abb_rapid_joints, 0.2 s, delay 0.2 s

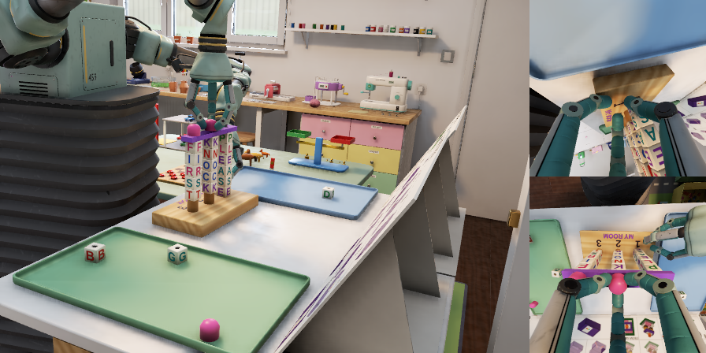R joints 119 26 -111 117 135 -87 65, 407 -103 213, 0 -1 -100, 72 70 0, 20, tips 0 -18 146, 16 9 145, -15 9 145. L joints 71 40 -94 125 78 -55 -66, 397 4 53, 11 -60 -79, 98 18 0, 22, tips 0 19 147, 17 -9 146, -16 -9 147. Torso joints 346. Base. Camera 701 -1089 395, -16 95 -28, 98 18 5
T_ROB_R: MoveAbsJ [118.6,26.3,-111.0,117.5,135.1,-87.2,64.7], vmax, fine, tool0;
T_ROB_R: g_MoveTo 20.3;
T_ROB_R: Set_thumb [0.0,-18.1,145.6];
T_ROB_R: Set_index [16.2,9.1,145.5];
T_ROB_R: Set_middle [-15.3,9.1,145.5];
T_ROB_L: MoveAbsJ [70.9,40.1,-93.9,124.9,77.7,-55.1,-66.2], vmax, fine, tool0;
T_ROB_L: g_MoveTo 21.9;
T_ROB_L: Set_thumb [0.0,19.1,146.7];
T_ROB_L: Set_index [16.6,-8.7,146.4];
T_ROB_L: Set_middle [-16.5,-9.4,146.6];
Set_torso [345.9];
Set_base [0.0,0.0,0.0];

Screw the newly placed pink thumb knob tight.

T_ROB_R: MoveAbsJ [129.2,21.4,-124.8,117.6,136.8,-71.5,114.7], vmax, fine, tool0;
T_ROB_R: g_MoveTo 5.5;
T_ROB_R: Set_thumb [0.0,2.2,134.6];
T_ROB_R: Set_index [-9.5,-4.4,128.6];
T_ROB_R: Set_middle [8.9,-5.8,128.6];
T_ROB_L: MoveAbsJ [70.8,40.1,-93.8,124.9,77.5,-55.0,-66.2], vmax, fine, tool0;
T_ROB_L: g_MoveTo 24.2;
T_ROB_L: Set_thumb [0.0,19.5,146.9];
T_ROB_L: Set_index [19.5,-10.2,147.3];
T_ROB_L: Set_middle [-16.3,-9.2,146.7];
Set_base [0.0,0.2,0.0];
